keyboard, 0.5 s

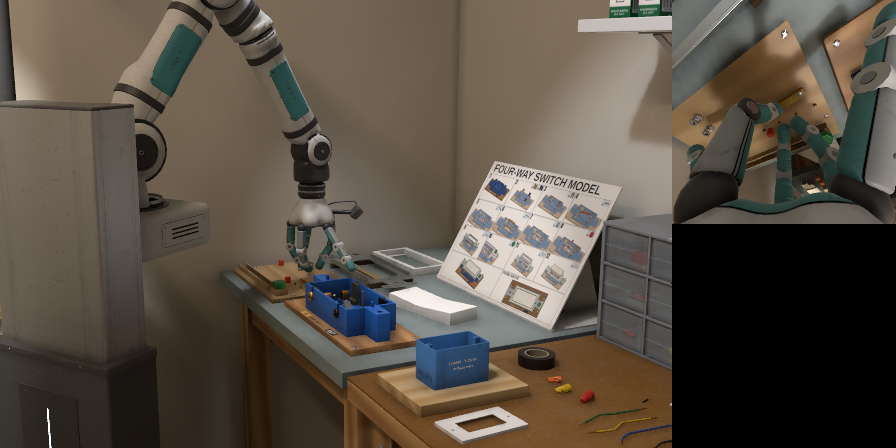R -55 471 1846, -1 100 -1, -88 -1 -47, 16, tips 0 -16 147, 113 -37 129, 10 13 147, -9 13 146, -113 -37 129. Base. Camera 521, 0 20 98, 100 1 0

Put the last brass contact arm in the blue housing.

> f30 z12 thumb 0 -5 0 middle 3 4 0 ring -3 3 0
